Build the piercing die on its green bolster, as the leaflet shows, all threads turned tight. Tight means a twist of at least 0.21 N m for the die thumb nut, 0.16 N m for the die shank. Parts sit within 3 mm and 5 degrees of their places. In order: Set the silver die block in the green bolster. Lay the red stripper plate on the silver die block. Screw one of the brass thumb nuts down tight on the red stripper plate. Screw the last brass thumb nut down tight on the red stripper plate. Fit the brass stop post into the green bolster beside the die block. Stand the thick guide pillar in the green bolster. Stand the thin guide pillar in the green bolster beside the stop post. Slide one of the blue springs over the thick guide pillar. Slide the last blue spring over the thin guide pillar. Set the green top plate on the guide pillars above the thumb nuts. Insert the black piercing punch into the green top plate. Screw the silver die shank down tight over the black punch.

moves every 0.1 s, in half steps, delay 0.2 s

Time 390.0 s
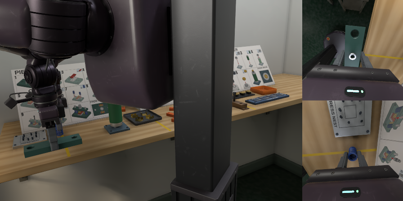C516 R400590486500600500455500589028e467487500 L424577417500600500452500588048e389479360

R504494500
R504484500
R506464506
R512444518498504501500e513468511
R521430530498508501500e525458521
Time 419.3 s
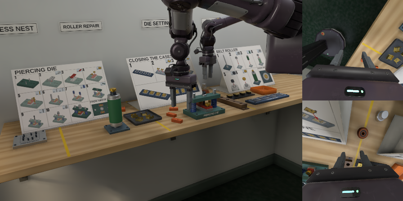C516 R583570611500600500577500563046e651475591 L528570476500600500422500563059e523472407

R508532603
R505530597
R506526590e432546492
R505520568501500502500e437544489
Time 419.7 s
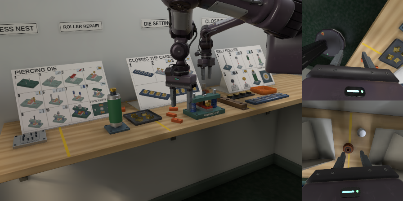C516 R585577634501600500581500559046e641481591 L528570476500600500422500563059e523472407

R504514541
R502504520
hold
R500498496
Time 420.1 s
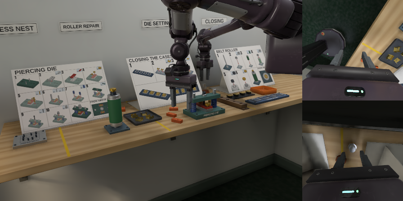C516 R586580646500600500581500558046e632488589 L528570476500600500422500563059e523472407

hold
hold
R501504497
R500512496
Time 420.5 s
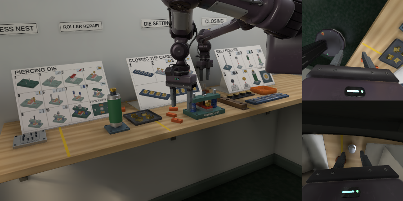C516 R586580646500600500581500559046e632488589 L528570476500600500422500563059e523472407

R500526496
R500538496e476538493
R500540496e477540487
R502530495e482530492
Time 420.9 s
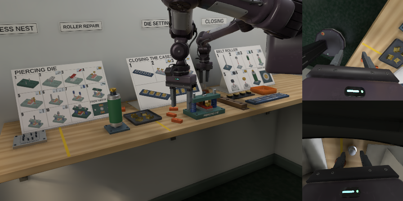C516 R585586646500600500581500559046e629492589 L528570476500600500422500563059e523472407

R503514496
hold
R502498495
hold
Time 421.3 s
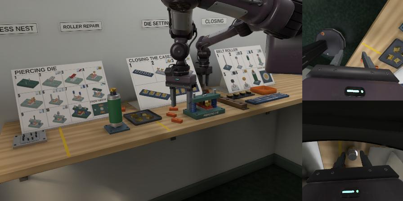C516 R585591646500600500581500559046e628496588 L528570476500600500422500563059e523472407

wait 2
R503496494
hold
R503496494
R503496494
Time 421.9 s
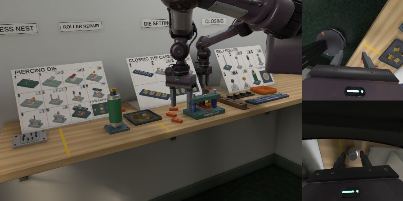C516 R585590646500600500581500559046e628496588 L528570476500600500422500563059e523472407

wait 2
R504498495500500500460
R504498495500500500460
R503498496500500500460
hold
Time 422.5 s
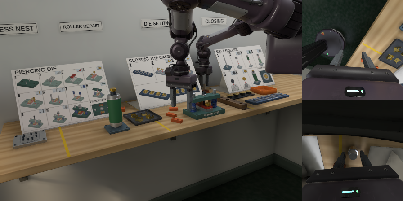C516 R585590646500600500581500559046e629495588 L528570476500600500422500563059e523472407

R502498495502500499460
R503498494502500499472
hold
hold
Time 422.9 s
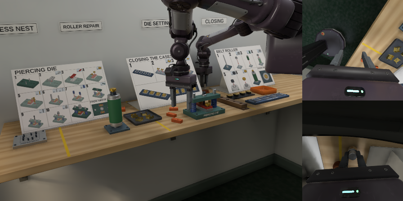C516 R585590646501600501581499559024e629495588 L528570476500600500422500563059e523472407

R503494496
R503484494
R502468487
R500450466
R498434442
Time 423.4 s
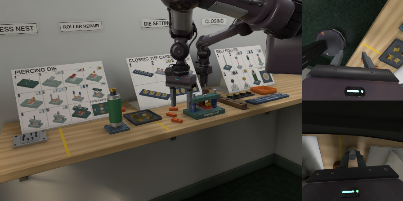C516 R585589645501600500581499559024e631493589 L528570476500600500422500563059e523472407

R499428423
R498428412
R494428410e542466502
R494430410498496501500e530456497
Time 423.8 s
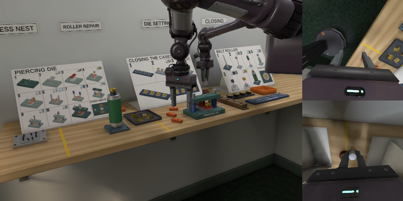C516 R585575633500600501581499559024e646484592 L528570476500600500422500563059e523472407

R493434408498482501500e519454494
R491444409499466498500e509454491
R492464427499446498500e495466491
R491484446497430499500e490480494
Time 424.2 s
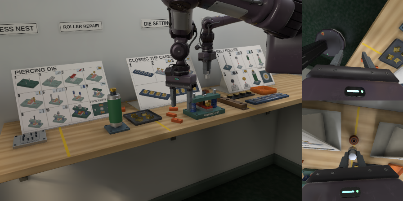C516 R583561613499600501575500566024e653474591 L528570476500600500422500563059e523472407

R490496457499426498500e486488496
R491498462500424500500e486488496
R491498464500424500500e486490496
R493496463500426500500e486490496
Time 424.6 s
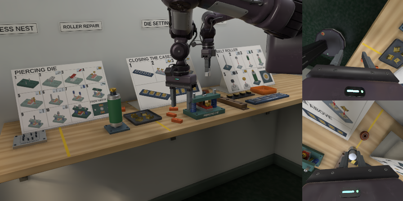C516 R581558602500600501533499595024e652471590 L528570476500600500422500563059e523472407

R492498461500426500500e486488496
R491498462500424500500e484488495
R491498464500424500500e483486493
R493498463500426500500
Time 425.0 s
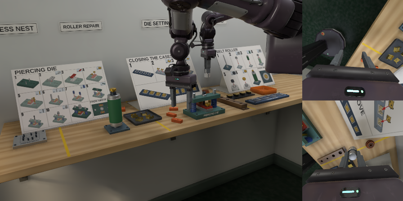C516 R579558594500600500475500597024e650468589 L528570476500600500422500563059e523472407

R491498464500426500500
R491498464500424500500
R493496463500424500500
R492498461500426500500
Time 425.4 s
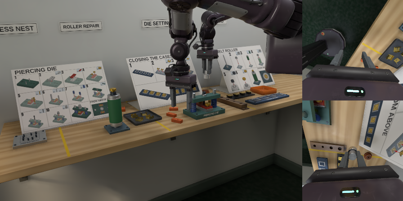C516 R576558587500600500426500568024e647466588 L528570476500600500422500563059e523472407

R491498462498426501500
R491498464498426501500
R492496465500424500500
R493498463501424502500
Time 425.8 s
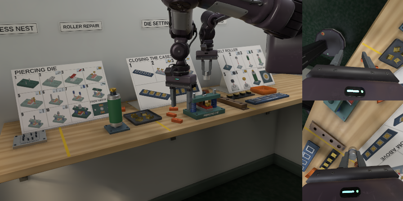C516 R574558579500600499401500517024e644464587 L528570475500600500422500563059e523472407

R493498463501426502500e477484487
R494498464500426500500e474482487
R491498464500424500500e474500494
R491498464500424500500e476506497
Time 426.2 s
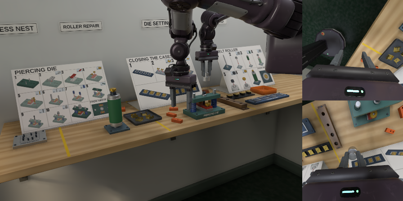C516 R572558571500600500408500460024e640461585 L528570476500600500422500563059e523472407

R493500463500426500500e475498491
R492498465500426500500e474488487
R494498464500424500500e473486485
R493496463498424501500e475486484
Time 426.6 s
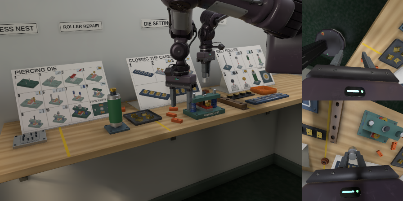C516 R570559563500600500445500417024e635460583 L527570476500600500422500563059e523472407

R493498463498426501500e474494487
R491498464500426500500e473496488
R492498465500424500500e473492485
R494498464500424500500e474488482
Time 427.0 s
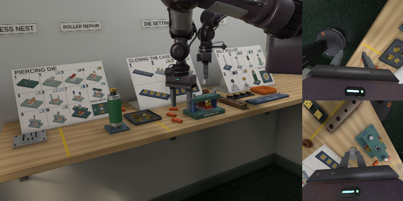C516 R568559555501600500499500400024e631458580 L528570475500600500422500563059e523472407

R494498464500426500500e473486480
R491498464498426501500e474486478
R492498465498426501500
R492498465501424502500
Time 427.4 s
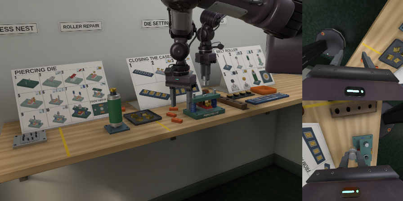C516 R566559548501600500554499416024e626455576 L527570475500600500422500563059e523472407

R494498464501424502500
R494498464500426500500
R491498464500426500500
R492498465500426500500e474482469
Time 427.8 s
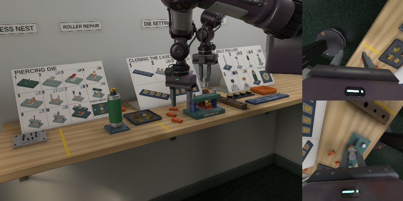C516 R564559540500600500591500459024e621452571 L527570475500600500422500563059e523472407

R493498467500430500500e478482469
R496498472500440500500e481488474
R498498480500458500500
R499498489498476501500
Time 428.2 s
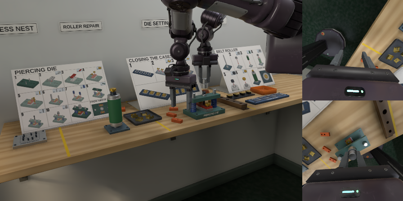C516 R562559532500600501599500512024e616448565 L527570475500600500422500563059e523472408

R503498496498490501500
hold
R503498501500500500500
hold
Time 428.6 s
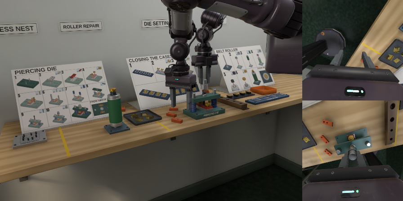C516 R561559530500600500596500528024e616447564 L527570475500600500422500563059e523472408

hold
R504502503
R503508505
R503510505
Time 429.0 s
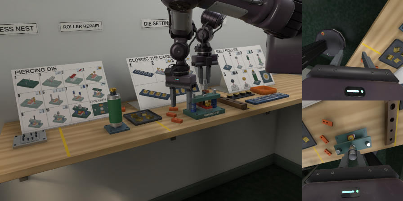C516 R561559530500600500596500528024e615448564 L527570475500600500422500563059e523472408

R503508501
R502508499
R502508499
R504510500
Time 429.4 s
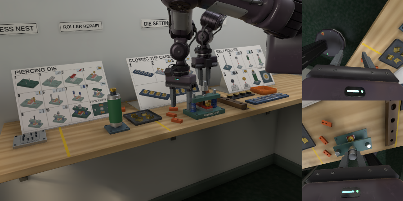C516 R561562531500600500596500528024e614449564 L527570475500600500422500563059e523472407

R504510500
R503508501
R503508501
R504510500
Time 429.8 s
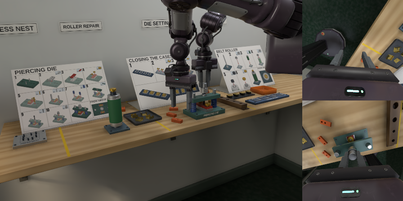C516 R561564531500600500596500528024e613450564 L527570475500600500422500563059e523472407

R504510500
R503508501
R503504501
R503498501
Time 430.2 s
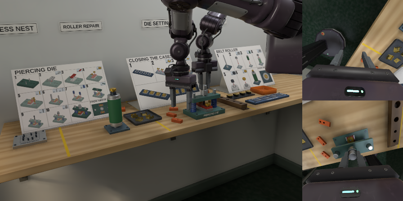C516 R561567531500600500596500528024e612452565 L527570475500600500422500563059e523472407

hold
hold
hold
hold
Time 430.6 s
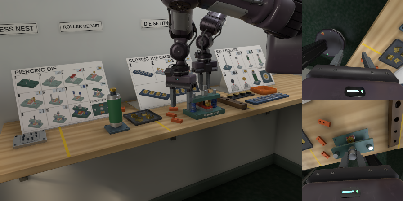C516 R561567531500600500596500528024e612452565 L527570475500600500422500563059e523472408

hold
R502498499500548500504
R502498499500596500500
R502498499500614500500
R502498499500616500500
R502498499500616500500e497526515
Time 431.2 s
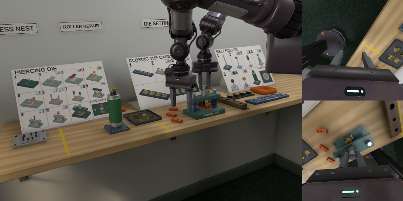C516 R561567531500600500598500482024e613456568 L527570475500600500422500563059e523472408

R502498499500614500500
R502498499500614500500
R502498499500616500500
R502498499500616500500e500526512
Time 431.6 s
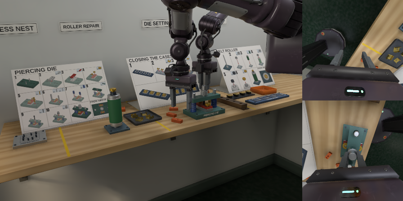C516 R561567531500600500550500413024e613462572 L527570475500600500422500563059e523472408

R502498499500616500500
R502498499500616500500
R500498500500616500500e499524510
R500498500500614500500
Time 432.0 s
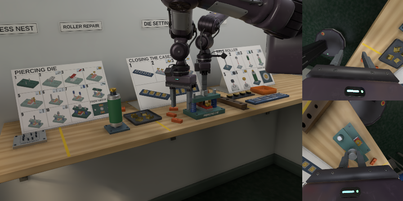C516 R561567531500600500464500407024e613468575 L527570475500600500422500563059e523472407

R500498500500616500500e499508503
R502498499500616500500e499498498
R502498499500616500500
R502498499500614500500e496500497
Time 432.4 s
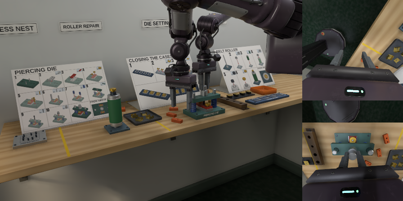C516 R561567531500600499405500468024e613470576 L528570475500600500422500563059e523472407

R502498499500614500500e496498497
R502498499500616500500e498494496
R503498501500616500500e499496498
R503498501500614500500e497506499
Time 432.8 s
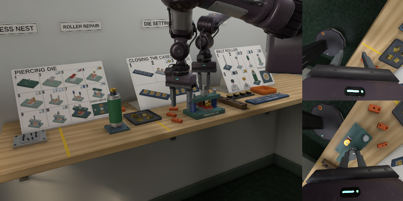C516 R561567531500600500415500552024e613470576 L528570475500600500422500563059e523472408

R503498501500616500500e498496496
R503498501500616500500
R503498501500606500500
R503498501500568500500e496512502
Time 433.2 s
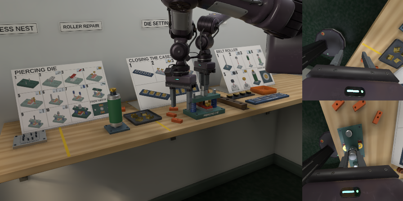C516 R561567531500600500485500599024e613471576 L527570475500600500422500563059e523472407

hold
hold
hold
hold
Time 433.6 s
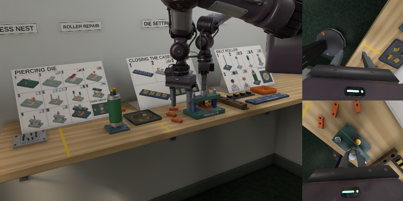C516 R561567531500600500526500597024e613472577 L527570475500600500422500563059e523472408

hold
R504498503
R503500505
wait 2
R505500504503500501510
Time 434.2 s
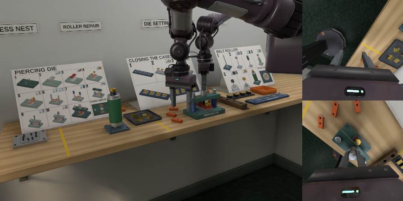C516 R561567531500600499526501597024e614472577 L527570475500600500422500563059e523472408

R505500504503500501508
hold
hold
hold
R502500499500470500500
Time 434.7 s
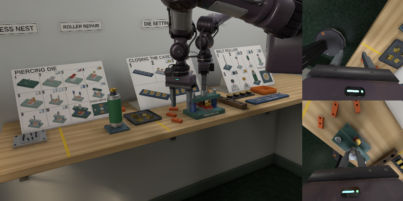C516 R561567532500600500526500597032e614472577 L527570475500600500422500563059e523472408

R502500499500422500500
R502498499500390500500e500476491
R504498498500382500500
R502498499500382500500e498474488
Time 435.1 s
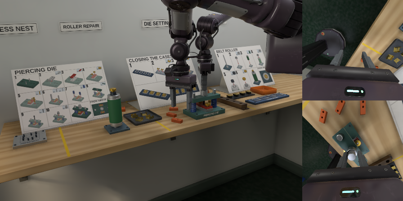C516 R561567532500600500487500599032e613469576 L527570475500600500422500563059e523472408

R503500501500382500500
R503500501500382500500
R504498498500382500500e496474484
R504498500500382500500
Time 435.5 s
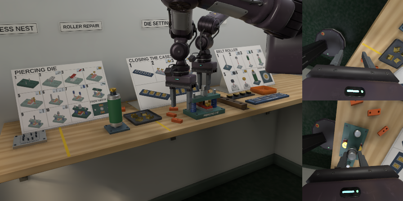C516 R561567532500600500414500552032e613464574 L527570475500600500422500563059e523472407

R503498501498382501500e497474481
R502500499498382501500
R503498501501382502500
R504498500501382502500e495472475
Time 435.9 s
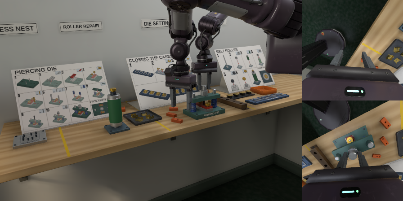C516 R561567532500600499406500465032e613458570 L527570475500600500422500563059e523472408

R503498501500382500500e497480481
R503498501500382500500e497490490
R503498501500382500500e496504500
R503500501500382500500
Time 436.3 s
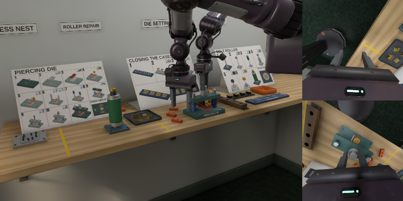C516 R561567532500600500469500405032e612453566 L527570475500600500422500563059e523472407

R503500501500382500500e497502499
R503498501500382500500
R504500500500382500500e498504501
R504498498500382500500
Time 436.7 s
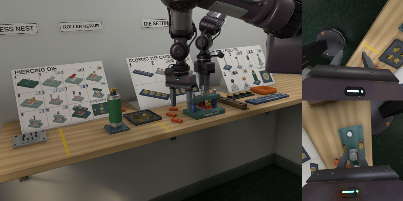C516 R561567532500600500555500417032e612453565 L527570475500600500422500563059e523472408

R503500501500382500500e498504501
R503498501500382500500e497506504
R503498501499384498486e498504501
R503500501500414500500
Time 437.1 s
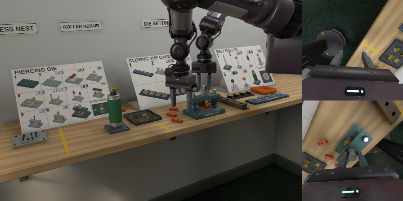C516 R561567532500600501600500491032e612453566 L527570475500600500422500563059e523472407

R502500499500460500500
hold
R504498500
hold
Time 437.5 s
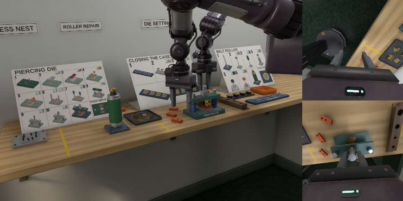C516 R561567532500600501591500541025e612452565 L527570475500600500422500563059e523472407

R504498500500502500493
R504498500500532500500
R504498500500580500500
R503498501500608500504
R503498501500616500500
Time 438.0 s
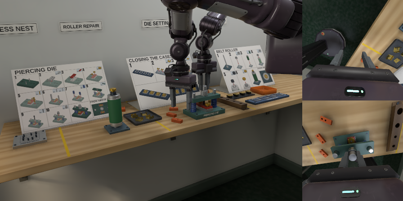C516 R561567532500600501597500524024e612454567 L527570475500600500422500563059e523472407

R502498499500618500500
R502498499500618500500e499530519
R500498500500618500500
R500498500501618502500e501524513
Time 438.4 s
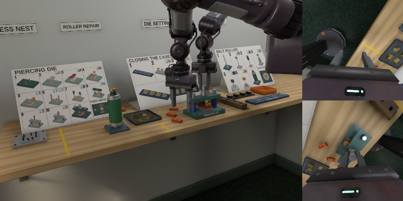C516 R562567532501600500580499440024e613461572 L528570475500600500422500563059e523472407

R500498500501618502500
R500498500501618502500
R499498503501618502500
R499498503501618502500e500522509
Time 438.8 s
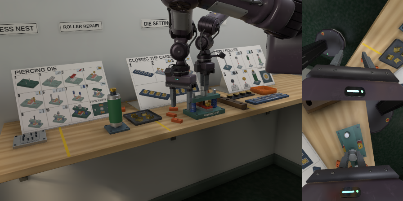C516 R562567531501600500503500400024e613467575 L527570475500600500422500563059e523472407

R501498502501618502500
R501498502501618502500e498504501
R502498504500618500500e499496498
R504498503500618500500
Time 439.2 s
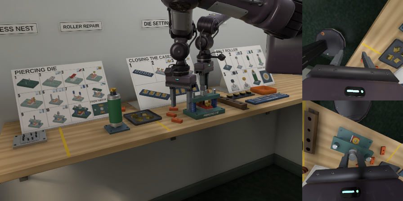C516 R561567531500600499424500435024e614471577 L527570475500600500422500563059e523472407

R504500503500618500500e499500498
R504500503501618502500
R505500502501618502500e499496498
R506500503501618502500e499496498
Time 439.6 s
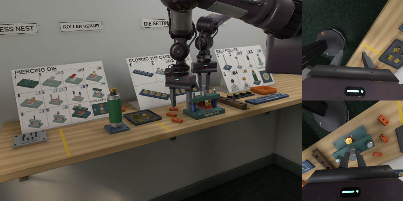C516 R561567531500600499402500518024e613471577 L527570475500600500422500563059e523472407

R505498504500618500500e501500502
R506498503500618500500e499500498
R505498502500618500500
R505498502500618500500e498516505
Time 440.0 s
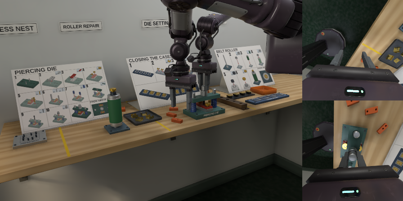C516 R561567531500600500453500588024e613471577 L527570475500600500422500563059e523472408

R505498502500586500500
R505498502500538500500
hold
hold
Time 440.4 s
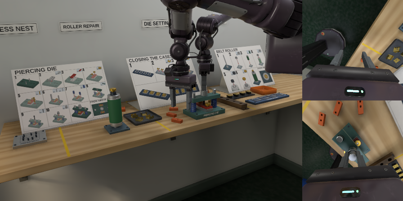C516 R561567532500600500523500597024e613474578 L527570475500600500422500563059e523472408

R506498499500500500510
R506498499500500500508
hold
hold
